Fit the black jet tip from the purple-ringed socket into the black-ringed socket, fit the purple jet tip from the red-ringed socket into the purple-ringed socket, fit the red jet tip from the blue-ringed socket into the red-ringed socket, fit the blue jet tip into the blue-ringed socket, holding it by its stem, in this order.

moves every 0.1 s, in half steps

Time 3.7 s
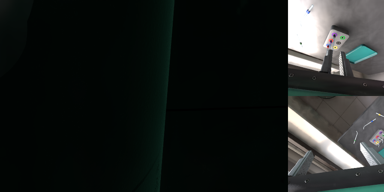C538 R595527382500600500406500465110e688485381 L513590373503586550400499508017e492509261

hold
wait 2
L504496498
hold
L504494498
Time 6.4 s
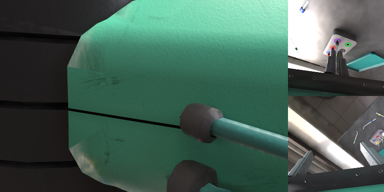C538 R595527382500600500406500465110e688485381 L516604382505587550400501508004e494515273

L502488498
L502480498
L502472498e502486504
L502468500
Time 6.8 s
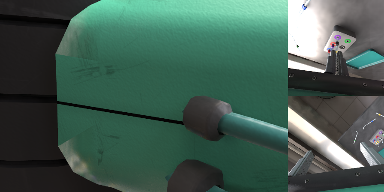C538 R595528382500600500406500465110e688485381 L516600382505587550400501508004e494513272

L497472516
L489482530
L486494541
L484498543
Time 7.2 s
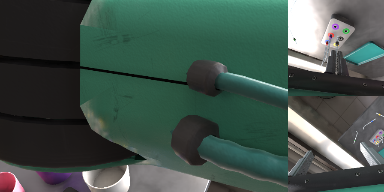C538 R595527382500600500406500465110e687485381 L513597389505587549400502508004e495512276

L487502531
L495504516
hold
L502498500
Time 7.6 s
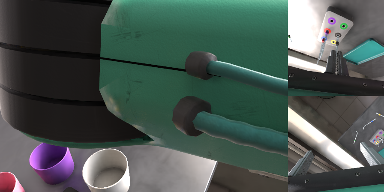C538 R595527382500600500406500465110e687485381 L511598392505587550400502508004e496514279

hold
hold
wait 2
L504498498
L504502498
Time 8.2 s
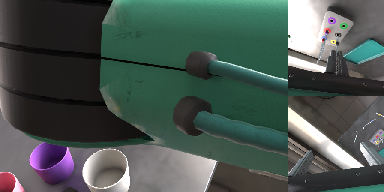C538 R595527382500600500406500465110e687485381 L511598392505587550400502508004e496514280

L504504498
hold
L502500500
L502502500
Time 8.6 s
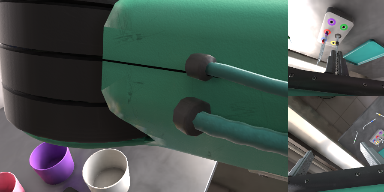C538 R595527382500600500406500465110e687485381 L511600392505587550400502508004e497514280

L504504498
L504504498
L504504498
L502506498
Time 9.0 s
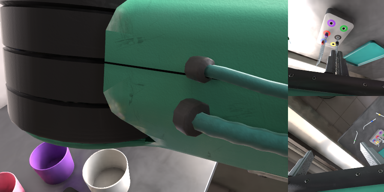C538 R595527382500600500406500465110e687485381 L512601392505587550400501508004e497515280

L502508498e504500512
L502510498e504500512
L502508498e504504512
L504510498e502514508
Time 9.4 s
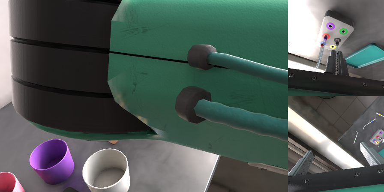C538 R595528382500600500406500465110e687485381 L511604392505587550400501508004e497515281

L504504498e502512510
L502502498
hold
hold
hold
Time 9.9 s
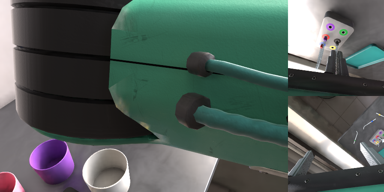C538 R595527382500600500406500465110e688484381 L512604392505587550400502508004e497516281

hold
L502500498500500500514
hold
hold
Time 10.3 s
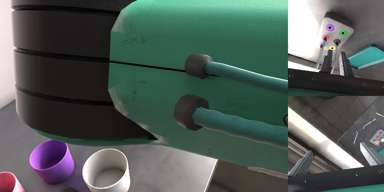C538 R595527382500600500406500465110e687484381 L511605392505587550400502508018e497516281

hold
L504490496
L504478490
L501462482
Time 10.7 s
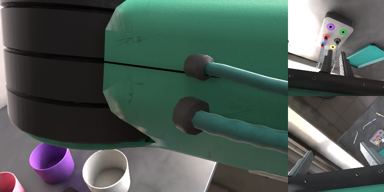C538 R595527382500600500406500465110e688484381 L511602391505587550400502508018e497515280

L499446472
L501440470498496500500
L505446474496486500500e497470484
L513462483492472498500e504468504
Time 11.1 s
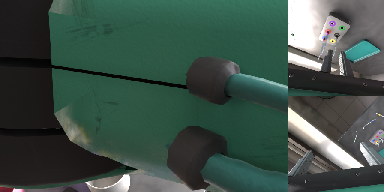C538 R595527382500600500406500465110e688484381 L511591385502587548400502500018e495510273

L522480495490456496500e511476528
L526492501490444498500e518480547
L528496503492438500500e522482555
L528496503494438500500e524486557
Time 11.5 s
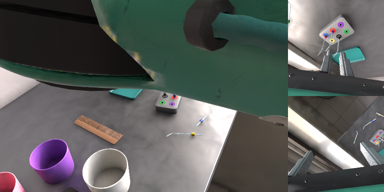C538 R595528382500600499406500465110e688485381 L516590386485591539408502460018e498505280

L528496503496438502500e528490563
L528496503498438504500e533490567
L528498503502438504500e535496567
L528498503504438506500e534496561
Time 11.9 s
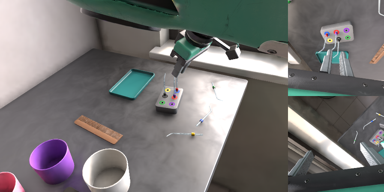C538 R595527382500600500406500465110e687484381 L522590386467590527436499423018e503502292

L528498503506440508500e539502565
L524496503506448510500e534506555
L518496501506462508500e528504541
L510498498504478504500
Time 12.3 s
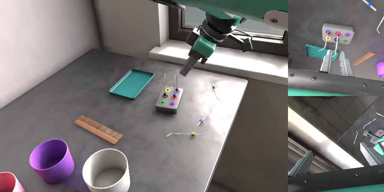C538 R595528382500600500406500465110e687484381 L526589387454587517465500406018e510502303

hold
hold
hold
hold
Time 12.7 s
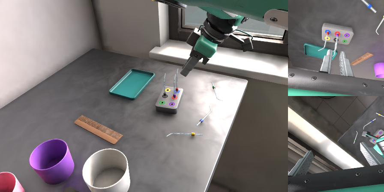C538 R595527382500600500406500465110e687485381 L526590387454587516467500406018e511502304

L498508500
L494520500
L486538503
L478550505
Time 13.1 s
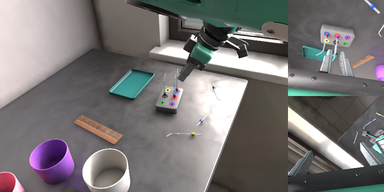C538 R595527382500600500406500465110e687485381 L523596388454587516467500406018e510505304

L476552505e504530512
L480542507
L488526504
L496512500
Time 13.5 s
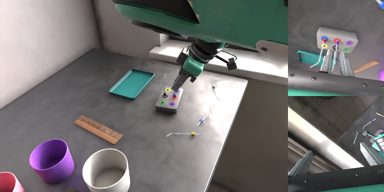C538 R595527382500600500406500465110e687484381 L519604389454587516467500406018e511510306

L500504500
hold
hold
L502496498502500500483
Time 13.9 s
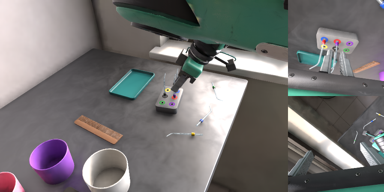C538 R595527382500600500406500465110e687484381 L519605389454587516467500406018e511511306

hold
hold
hold
hold
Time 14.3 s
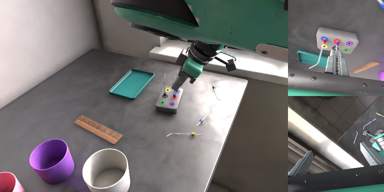C538 R595527382500600500406500465110e687484381 L519605389454587517467501406003e511511306

hold
L502488498
L504480498
L504472498
L502468496
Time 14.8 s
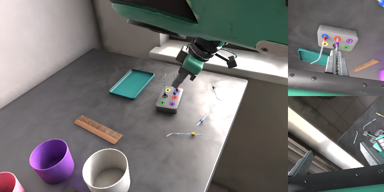C538 R595527382500600500406500465110e687484381 L519602389454587517467501406003e510509305

L497472486
L495482474e491488486
L491494466
L491500466
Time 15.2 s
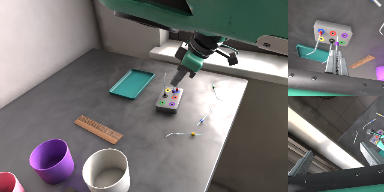C538 R595527382500600500406500465110e687484381 L518598384454587517467501406003e507506300

L493504476
L498504488
L502502494
hold
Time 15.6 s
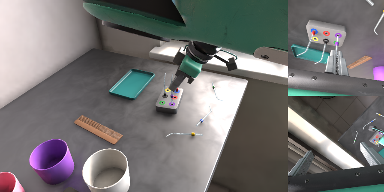C538 R595527382500600500406500465110e687484381 L516599381454587517467501406003e506507298

hold
hold
L502498498
L502500498
L502502498
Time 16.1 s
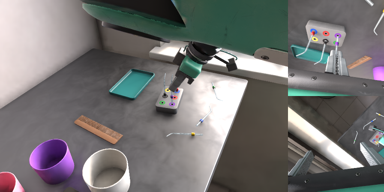C538 R595527382500600500406500465110e687484381 L516599381454587517467501406003e506507298

L502502500
L504502500e500520504
L504502498e498528502
L502504496e498520500
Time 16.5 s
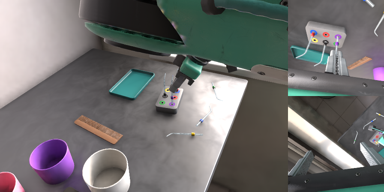C538 R595527382500600500406500465110e687485381 L516600381454587517467501406003e505510297

L502504498e502514506
L502506500
L502508500
L504508498
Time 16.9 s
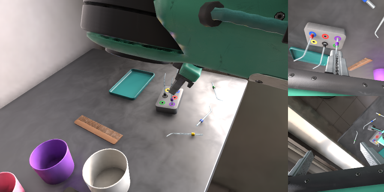C538 R595527382500600500406500465110e687485381 L516602381454587517467501406003e505512297

L504508498
L502508498
L502508498
L502506498
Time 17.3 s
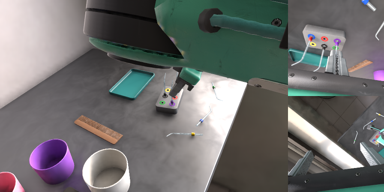C538 R595527382500600500406500465110e687484381 L516605381454587517467501406003e505513297

hold
L502500500
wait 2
L502500498500500500514
hold
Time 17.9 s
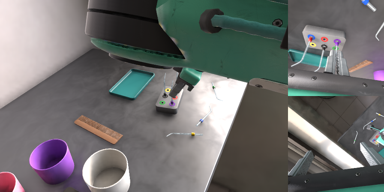C538 R595527382500600500406500465110e687485381 L516605381454587517467501406016e505513298

hold
hold
L506490498
L510480496
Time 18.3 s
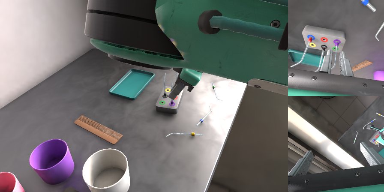C538 R595527382500600500406500465110e687485381 L517605381454587517467501406017e505513298

L518464493
L528448491e502474500
L532440497e506470506
L534446509e513476516
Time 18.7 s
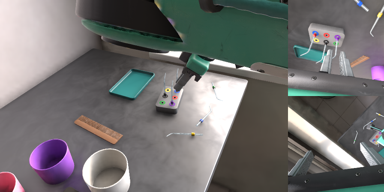C538 R595527382500600500406500465110e687484381 L521595380454587517467501406017e505508297

L533462533e523486533
L532478561e540496558
L529490567500500502500
L522496551
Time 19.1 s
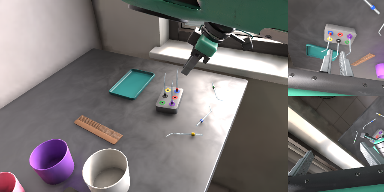C538 R595527382500600500406500465110e687485381 L527590391453587517467500406017e512506306

L511496530
L506496510500500500500
hold
L502498498
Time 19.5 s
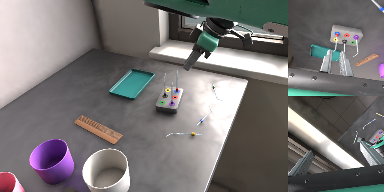C538 R595527382500600500406500465110e687484381 L529590395453587516467500406017e514507309

hold
hold
L498508500
L492520500
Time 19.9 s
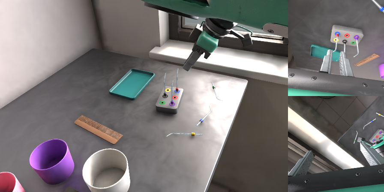C538 R595527382500600500406500465110e687484381 L528591395453587516467500406017e514507309

L484536503
L480546507
L478550507
L482540507e506522508
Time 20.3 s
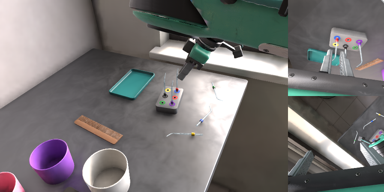C538 R595527382500600500406500465110e687484381 L524600396453587516467500405017e514513310

L488526502
L496512500
hold
L502498500
